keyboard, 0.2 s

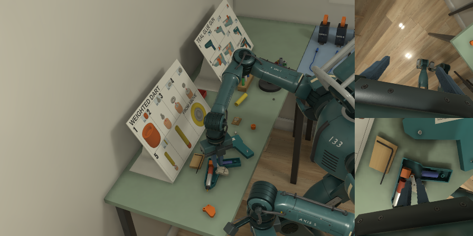R 26 1208 1119, 1 100 1, 92 -1 38, 13. L 113 1025 636, 0 100 0, -13 0 99, 110. Base. Camera 2068, -7 65 75, 99 10 0

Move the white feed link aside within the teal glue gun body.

R> f6 w1
